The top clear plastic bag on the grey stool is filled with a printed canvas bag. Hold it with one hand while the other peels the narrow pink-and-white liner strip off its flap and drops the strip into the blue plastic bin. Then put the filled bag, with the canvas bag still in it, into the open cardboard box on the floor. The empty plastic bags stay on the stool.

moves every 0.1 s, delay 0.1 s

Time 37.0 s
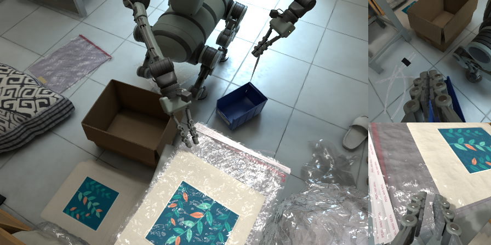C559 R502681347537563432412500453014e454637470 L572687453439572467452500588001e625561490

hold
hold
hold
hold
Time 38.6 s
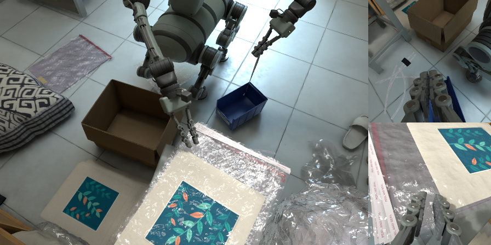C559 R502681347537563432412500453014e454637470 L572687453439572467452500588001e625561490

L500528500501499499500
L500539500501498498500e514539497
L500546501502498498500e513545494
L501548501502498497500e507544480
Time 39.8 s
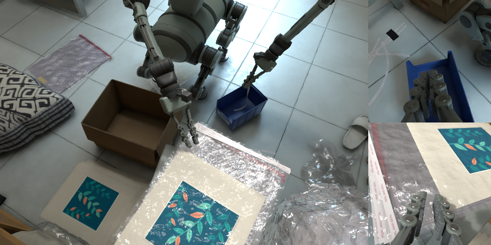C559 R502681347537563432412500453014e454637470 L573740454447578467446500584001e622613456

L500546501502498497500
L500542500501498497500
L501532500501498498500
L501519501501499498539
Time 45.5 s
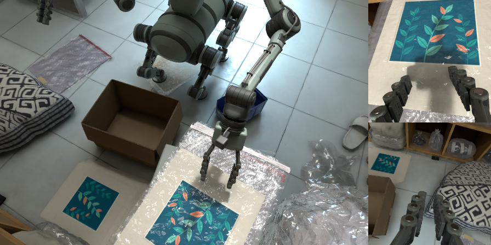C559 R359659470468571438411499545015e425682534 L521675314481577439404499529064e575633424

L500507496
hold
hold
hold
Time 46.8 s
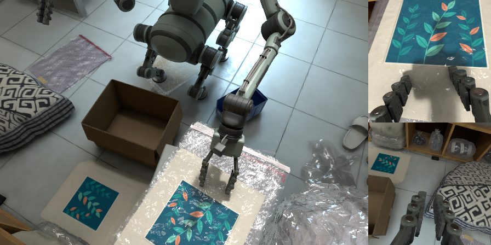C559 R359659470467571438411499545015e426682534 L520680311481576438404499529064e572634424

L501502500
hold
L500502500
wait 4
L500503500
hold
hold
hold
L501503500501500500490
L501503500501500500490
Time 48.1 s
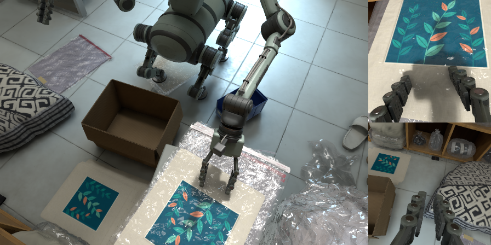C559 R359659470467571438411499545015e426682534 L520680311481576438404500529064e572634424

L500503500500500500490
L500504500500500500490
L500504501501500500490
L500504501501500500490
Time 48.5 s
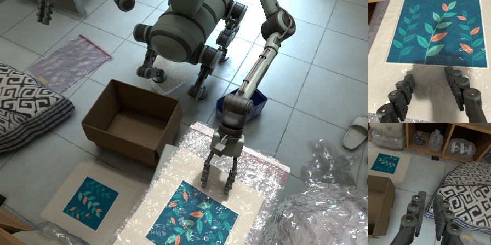C559 R359659470467571438411499545015e426682534 L520680311481576438404500529051e572634424

L500505500501500500490
L500505500501500500490
L500505501501500500490
L500505501501500500490
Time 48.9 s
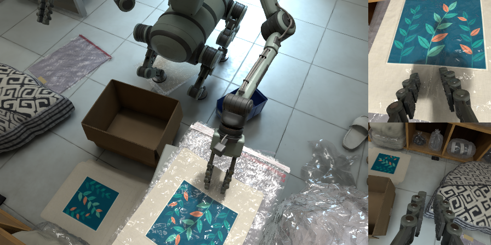C559 R359659470467571438411499545015e426682534 L520680311482576438404500528033e572634424

L500505501501500500490
L499504501501500500490
L499504501501500500490
L500504501501500500492
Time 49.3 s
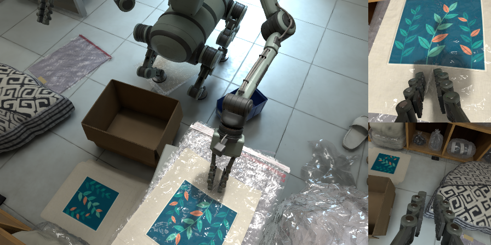C559 R359659470467571438411499545015e426682534 L520680311482576438404500528017e572634424

L500503500501500500494
L500503500
hold
hold
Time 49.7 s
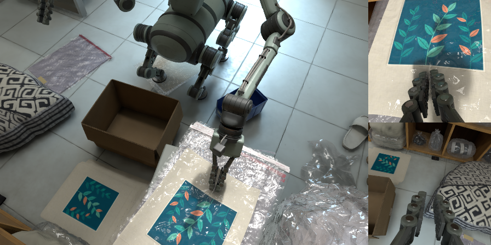C559 R359659470467571438411499545015e426682534 L520680311482576438404500528005e572634424

hold
hold
L501504501
hold
hold
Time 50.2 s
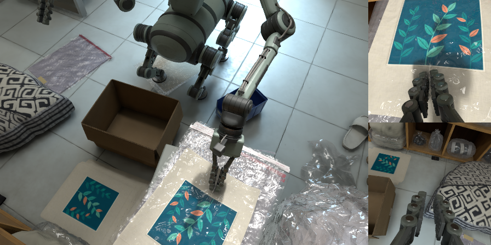C559 R359659470467571438411499545015e426682534 L520680311481576438404500529005e572634424

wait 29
L500501500
hold
hold
hold
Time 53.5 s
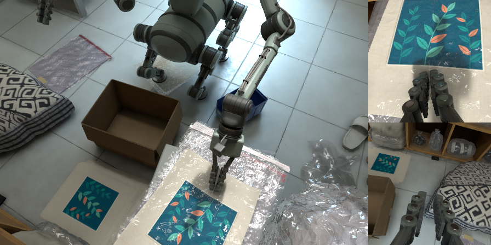C559 R359659470467571438411499545015e426682534 L520680311482577438404500528004e572634424

hold
hold
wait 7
L501499500
L501497500
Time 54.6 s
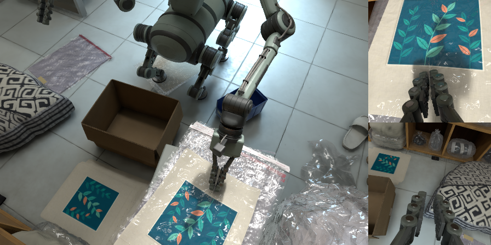C559 R359659470467571438411499545015e426682534 L520680311482577438404500528004e572634424

L500495499
L499494499500500500495
L499493499
L498491498
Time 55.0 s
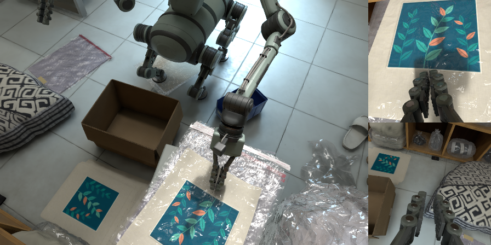C559 R359659469467571438411499545015e426682534 L520678311482577439404500528003e572633423

L498490497
L498492498
L499495499
hold
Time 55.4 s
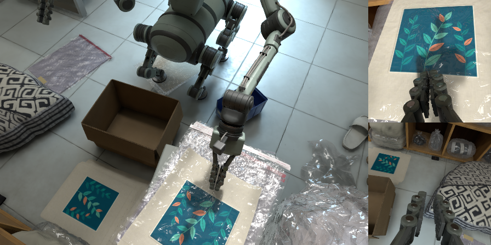C559 R359659469467571438411499545015e426682534 L519674310482577439404500528001e571632422

hold
hold
hold
hold
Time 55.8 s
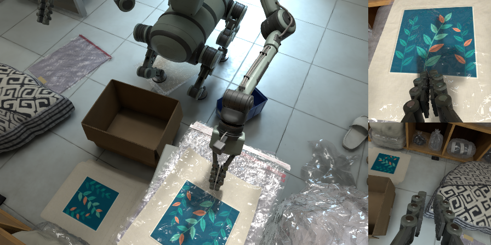C559 R359659470467571438411499545015e426682534 L519674310482577439404500528001e571631422

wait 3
L499494498
L497486496499499501500
L494474495498499501500
L492466493498498500500
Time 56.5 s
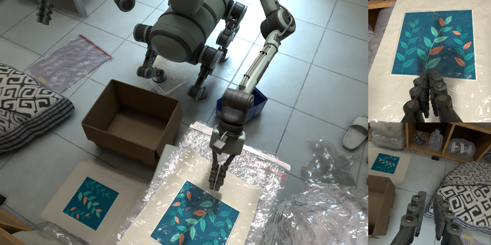C559 R359659469467571438411499545015e426682534 L519671309482576438404499528001e570630422

L491460491498498500500
L490459490497498501500
L490457489497497501500
L490456488497497501500
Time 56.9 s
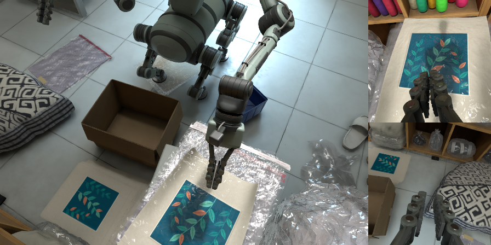C559 R359659469467571438411499545015e426682534 L515654305483574435403500525001e566624419

L489454486496497500500
L490452485496497500500
L489450486496496501500
L491449487496496501500
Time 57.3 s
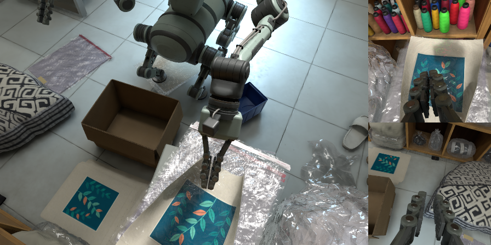C559 R359659469467571438411499545015e426682534 L511637300485571431402500522001e557614415

L492449490497497501500
L494448492497497500500
L496447495496497500500
L496448500496497500500
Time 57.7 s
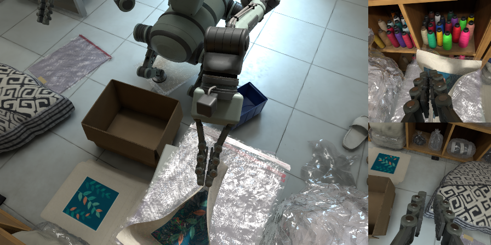C559 R359659469467571438411499545015e426682534 L507614295487568428401499517001e546599413

L492454510
L486462522498498500500
L481479534499498500500
L478495543
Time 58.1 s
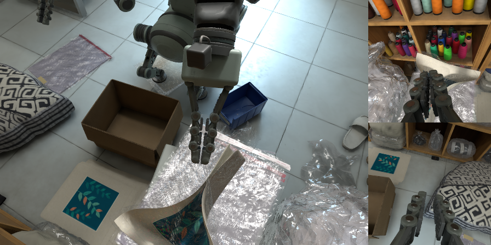C559 R359659470467571438411499545015e426682534 L504592298490565425401500513001e543590413

L477503547501499500500
L477505547
L476505547502500500500
L477505547503500500500
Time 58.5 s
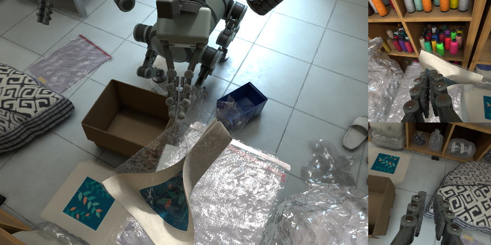C559 R359659469467571438411499545015e426682534 L493589319492564423401500511001e550598413

L477504548e500505500
L477505547
L477505547502499500500
L476504547
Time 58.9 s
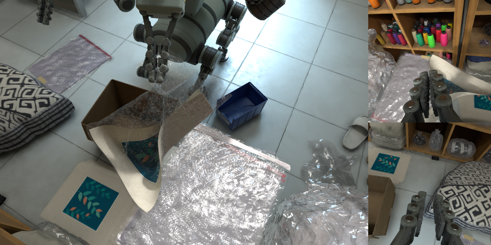C559 R359659469467571438411499545015e425682534 L484591338492565424401500511001e551602413

L476504548
L476505548
L476505547502500500500e486490500
Re500499500 L476505547502499500500e490478500
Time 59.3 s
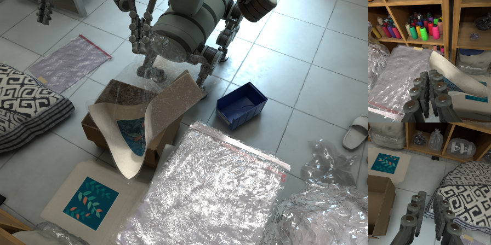C559 R359659469467571438411499545015e425682534 L472592361492565425400500510001e545603413

L476504548502499500500e490473501
L476506548e489473502
L478510547502500500500e488473503
L478514546503500500500e486471505
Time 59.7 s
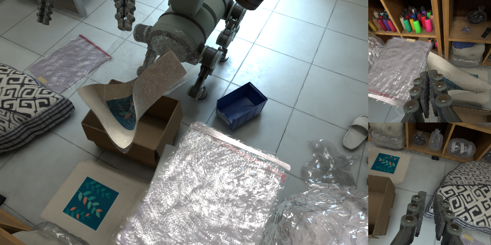C559 R359659469467571438411499545015e425682534 L462594382493566426400500508001e540592413

L480519543e485474506
L482524540503500500500e485476507
L484527537503500500500e487477507
L486529533503500500500e486478508
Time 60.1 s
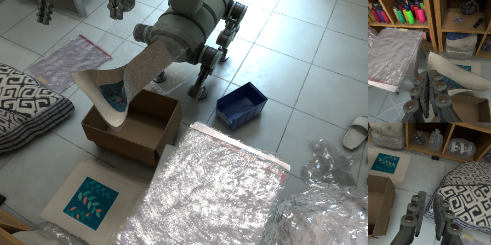C559 R359659469467571438411499545015e426682534 L453602401494568427400500508001e534581416

L488533530504500500500e487479509
L490535528504500500500e486479510
L492537525503500500500e485480511
L493538523503500500500e484483511
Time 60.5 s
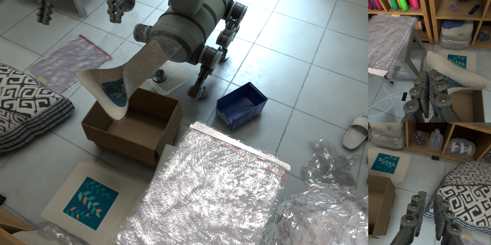C559 R359659469467571438411499545015e426682534 L447617415494571430400500508001e527571420

L493539522504500499500e482497507
L493539522504501499500e480512502
L493538522503501500500e480518500
L494535520503500500500
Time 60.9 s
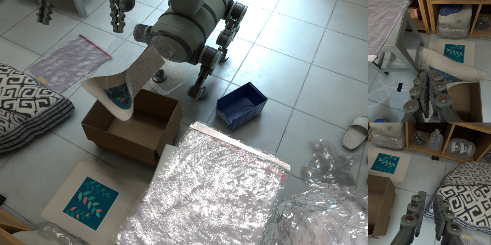C559 R359659469467571438411499545015e425682534 L444634425495574433400500508001e518569423

L495526515
L497516509
L499506504
hold
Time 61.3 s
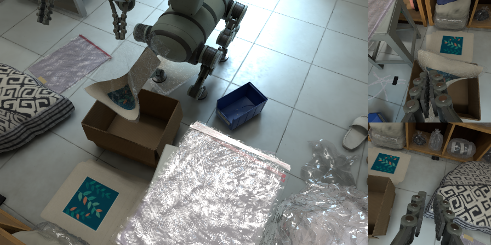C559 R359659470467571438411499545015e426682534 L442646432495576435400500508001e511576424

hold
L500500500
hold
hold
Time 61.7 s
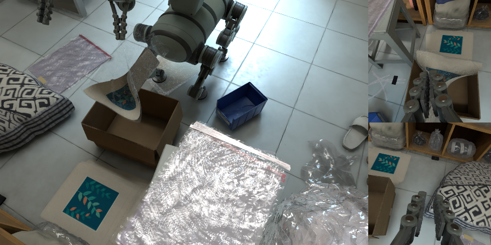C559 R359659470467571438411499545015e426682534 L442647432495576435400500508001e511576424

hold
hold
hold
hold
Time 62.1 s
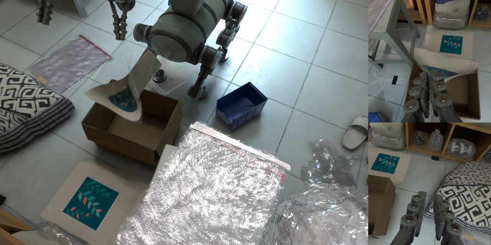C559 R359659469467571438411499545015e426682534 L442647432495576435400500508001e511576424

hold
hold
hold
hold
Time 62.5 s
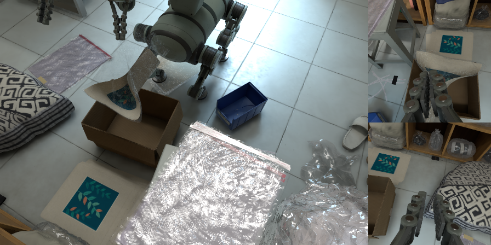C559 R359659469467571438411499545015e426682534 L442647432495576435400500508001e511576424

hold
hold
hold
hold
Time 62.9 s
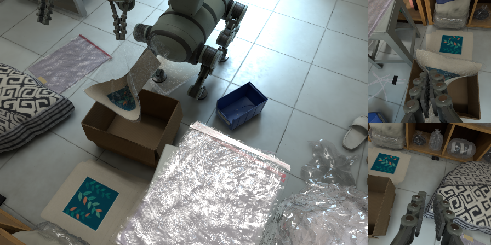C559 R359659469467571438411499545015e426682534 L442647432495576435400500508001e511576424

L498505500501498500500
L496512499501495500500
L495518499501492500500
L494522499501491500500
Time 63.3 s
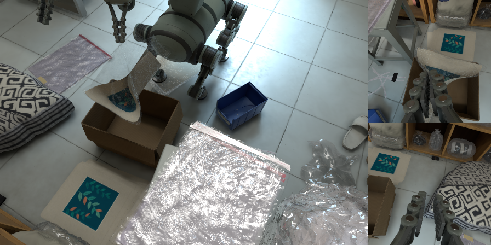C559 R359659470467571438411499545015e426682534 L441650431498577436400500502001e510578424

L494524498501491500500
L495526499501493501500
L496530499501495501500
L497534500500496500500
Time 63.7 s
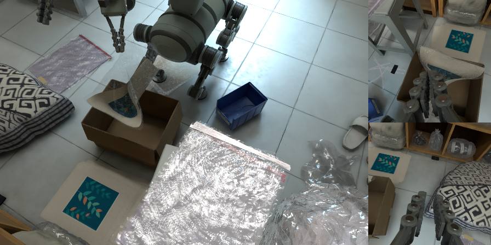C559 R359659469467571438411499545015e426682534 L438662431506578438401500490001e503586426

L499538499500498500500e492519503
L499539500501499501500
L499539498
L498539496501500500500
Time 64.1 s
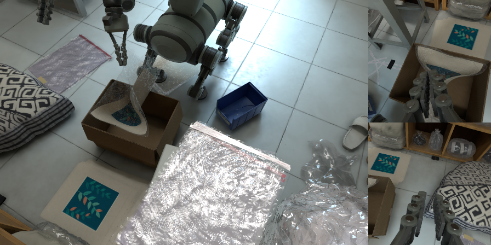C559 R359659469467571438411499545015e425682534 L438679430508579439401500486001e499596427

L497540494501501500500
L496538491501501501500
L496537487501501501500
L495536485501502501500
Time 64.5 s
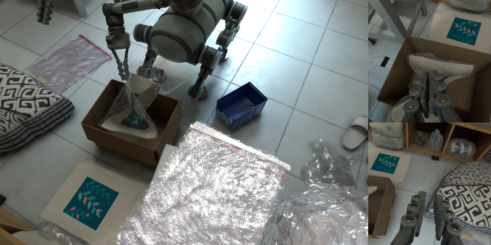C559 R359659470467571438411499545015e425682534 L436696427508579440401500487001e498607428

L493535484502502501500e499518504
L493535483502503500500e499518505
L494535484e498522507
L495537487501502501500e498523508
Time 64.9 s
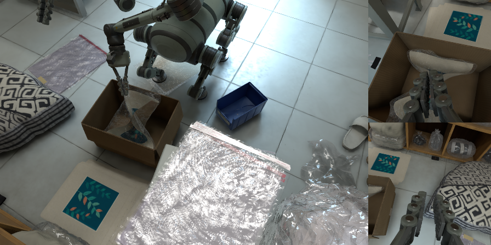C559 R359659470467571438411499545015e426682534 L434711420507581441401501489001e497616431

L496537490502503501500e500526508
L496536492502503501500e505531508
L498536494502502501500e504531510
L499537496502502501500e502528513
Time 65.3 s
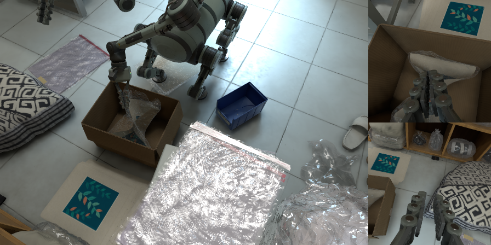C559 R359659470467571438411499545015e426682534 L432729415504582443400500493001e497628435

L499538498502503501500e503530515
L500538498502503501500e503532517
L500537498502502501500e499527520
L499535498502502501500e496523522
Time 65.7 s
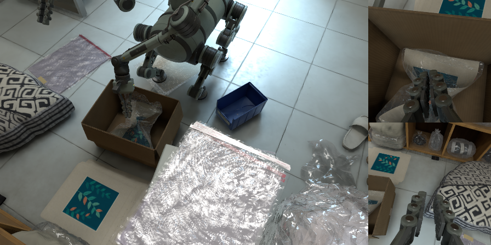C559 R359659470467571438411499545015e426682534 L431746414502584446400500496001e498642442

L499526499e498520519
L500517499501501500500e501515514
L500508499
hold
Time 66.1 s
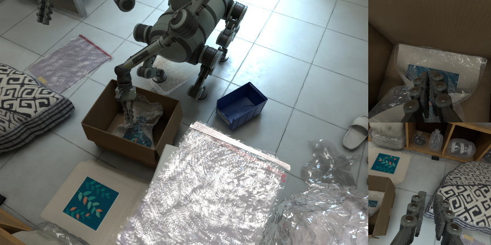C559 R359659469467571438411499545015e426682534 L431756413501585447400500498001e497651450

hold
hold
hold
hold
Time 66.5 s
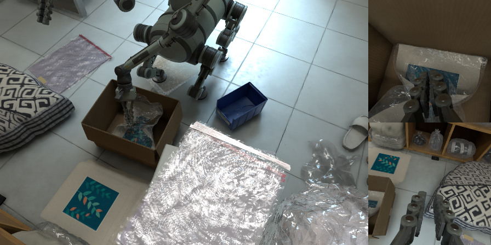C559 R359659469467571438411499545015e426682534 L431757413501585448400500498001e497651451

hold
hold
hold
hold
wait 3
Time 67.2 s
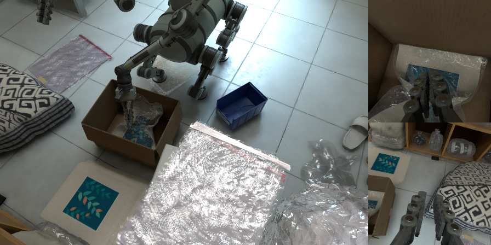C559 R359659470467571438411499545015e426682534 L431757413501585448400500498001e497651451

hold
hold
hold
hold
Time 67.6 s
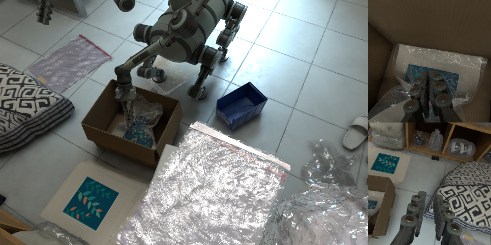C559 R359659470467571438411499545015e426682534 L431757413501585448400500498001e497651451

hold
hold
hold
hold
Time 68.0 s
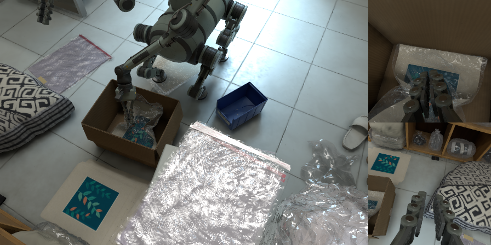C559 R359659470467571438411499545015e426682534 L431757413501585448400500498001e497651451

hold
hold
hold
hold
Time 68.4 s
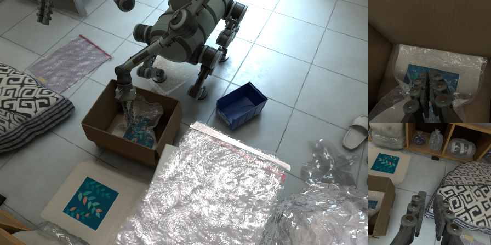C559 R359659469467571438411499545015e426682534 L431757413501585448400500498001e497651451

hold
L500500500500500500540
L500500500500500500540
L500500500500500500540
L500500500500500500540
L500500500500500500540
L500500500500500500540
